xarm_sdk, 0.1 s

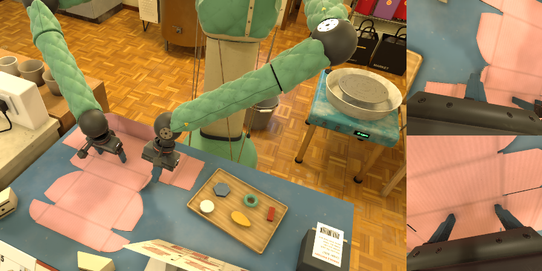R 667 -408 16, -22 6 -97, -27 -96 0, 90. L 780 -217 62, 24 -19 -95, -27 -95 13, 0. Camera 1379 -34 888, -71 -4 -71, -11 99 5
right.set_servo_cartesian([666.9, -408.3, 16.5, -180.0, 13.1, -15.6])
right.set_gripper_position(696)
left.set_servo_cartesian([780.0, -216.8, 61.6, 172.4, -16.2, -13.7])
left.set_gripper_position(0)

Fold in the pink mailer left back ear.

right.set_servo_cartesian([660.8, -406.3, 1.7, -179.8, 14.2, -15.4])
left.set_servo_cartesian([772.8, -244.6, 62.6, 168.3, -15.9, -12.5])
